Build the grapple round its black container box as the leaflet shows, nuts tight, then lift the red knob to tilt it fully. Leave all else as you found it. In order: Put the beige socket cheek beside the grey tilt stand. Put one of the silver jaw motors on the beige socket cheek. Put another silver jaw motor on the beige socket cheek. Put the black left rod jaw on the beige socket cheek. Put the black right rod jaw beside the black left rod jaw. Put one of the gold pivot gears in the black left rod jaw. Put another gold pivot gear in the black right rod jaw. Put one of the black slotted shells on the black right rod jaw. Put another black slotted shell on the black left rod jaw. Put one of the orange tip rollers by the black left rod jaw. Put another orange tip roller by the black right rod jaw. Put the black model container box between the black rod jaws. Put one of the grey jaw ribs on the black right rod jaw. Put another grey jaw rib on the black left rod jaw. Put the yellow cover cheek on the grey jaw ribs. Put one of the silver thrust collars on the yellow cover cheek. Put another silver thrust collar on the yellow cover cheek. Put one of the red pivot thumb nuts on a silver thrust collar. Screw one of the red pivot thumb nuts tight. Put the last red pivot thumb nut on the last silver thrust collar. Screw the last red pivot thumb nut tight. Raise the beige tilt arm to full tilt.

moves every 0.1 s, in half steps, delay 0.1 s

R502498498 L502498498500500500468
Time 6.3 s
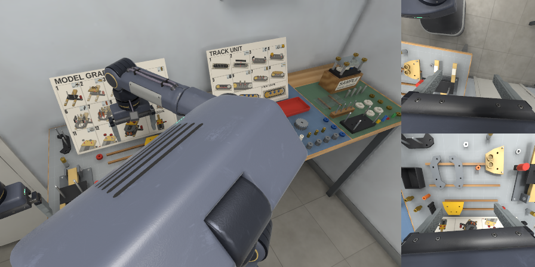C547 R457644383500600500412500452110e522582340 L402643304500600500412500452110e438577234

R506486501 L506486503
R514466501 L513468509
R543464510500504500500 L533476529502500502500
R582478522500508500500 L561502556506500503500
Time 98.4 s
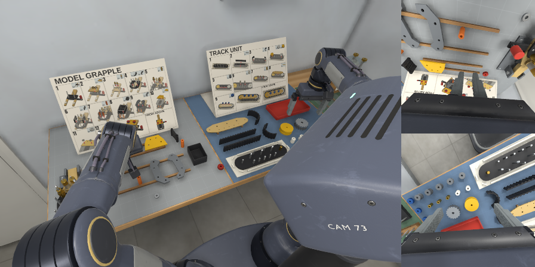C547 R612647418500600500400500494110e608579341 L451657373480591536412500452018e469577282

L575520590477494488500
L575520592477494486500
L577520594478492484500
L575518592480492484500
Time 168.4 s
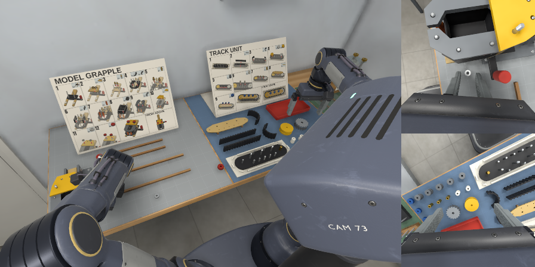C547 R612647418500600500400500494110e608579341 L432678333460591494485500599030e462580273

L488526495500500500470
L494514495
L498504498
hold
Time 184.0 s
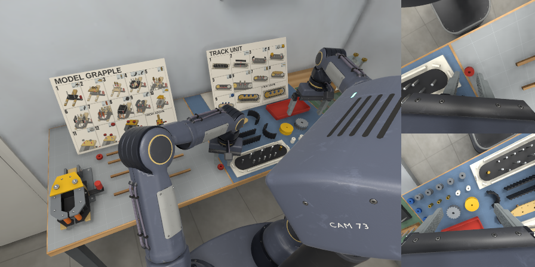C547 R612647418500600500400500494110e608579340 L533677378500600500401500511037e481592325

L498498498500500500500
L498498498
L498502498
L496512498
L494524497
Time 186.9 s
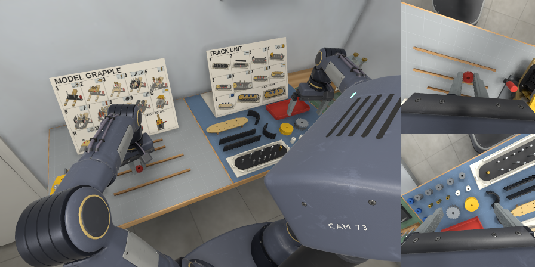C547 R612647418500600500400500494110e608579341 L455656354501600500421501438022e463579278

L393470465500470502500
L391470465500468502500
L389470465500468500500
L389470465500468500500
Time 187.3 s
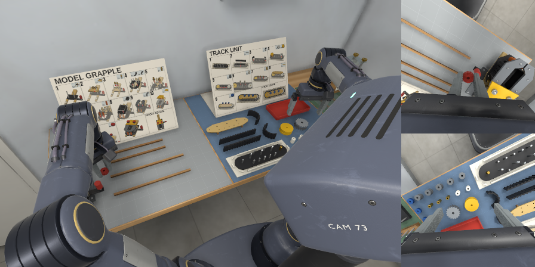C547 R612647418500600500400500494110e608579341 L431650346501600500439501421022e462579275

L393472465500468502500
L395476465498470502500
L411494469500474500500
L430518477500478500500e473516511
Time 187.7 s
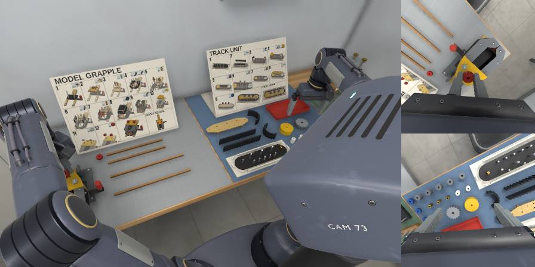C547 R612647418500600500400500494110e608579341 L408645339501600500458500409022e457582279

L461532486500488502500
L486536495
L500522498
hold
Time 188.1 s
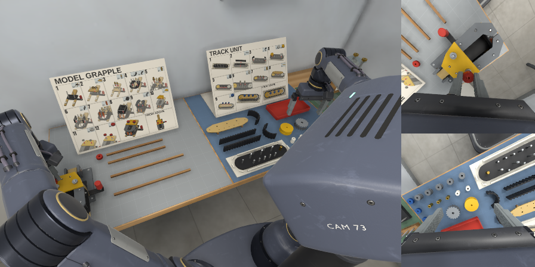C547 R612647418500600500400500494110e608579341 L403652337500600500463500407022e454584279

hold
hold
L500502500
L498506500
L500510500
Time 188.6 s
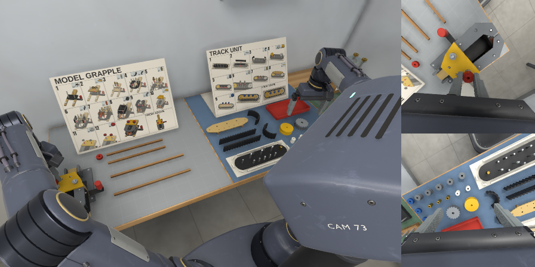C547 R612647418500600500400500494110e608579341 L402653338500600500463500407022e454584280

L502512498
hold
hold
L500502498500548500500
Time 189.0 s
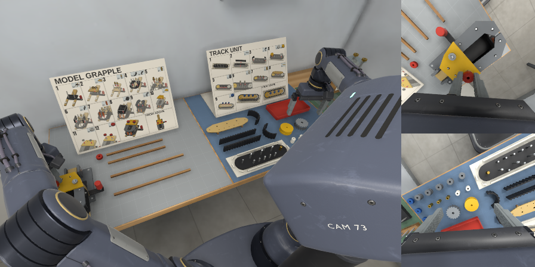C547 R612647418500600500400500494110e608579341 L402654338500600500463500407022e454584280

L500502498500596500500
L500502498500610500500
L500502498500612500500
L500502498500614500500
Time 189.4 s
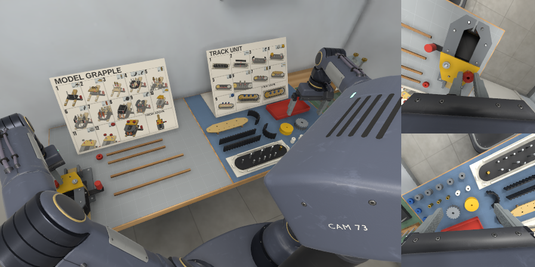C547 R612647418500600500400500494110e608579341 L402654338500600500414500449022e453584279

L500502498500616500500
L498502498500614500500
L498502498500614500500
L498502498500614500500
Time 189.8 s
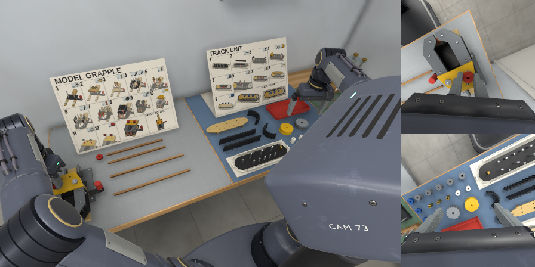C547 R612647418500600500400500494110e608579341 L403654338500600500405500533022e451585277

L498502498500614500500
L496502498500612500500
L496502498500614500500
L496502498500614500500e485510490
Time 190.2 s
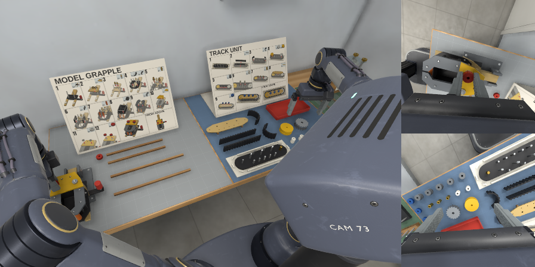C547 R612647418500600500400500494110e608579341 L403654338500600500474500596022e450586276

L496502500500612500500
L496502500500612500500
L496502500502606500500
L496502500502568500500
